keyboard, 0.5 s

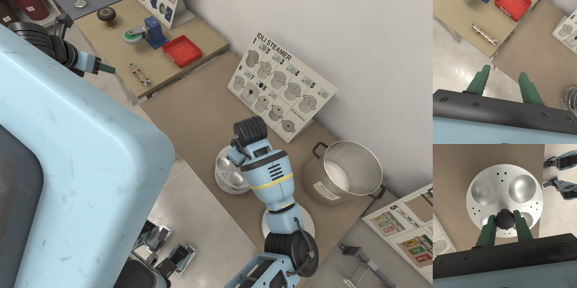R 100 684 259, 1 100 -1, -70 0 -71, 32. L -354 502 505, 23 82 52, 92 0 -40, 55. Base. Camera 852, 2 91 42, 100 -2 0

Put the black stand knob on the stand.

R> d1 e1 z11
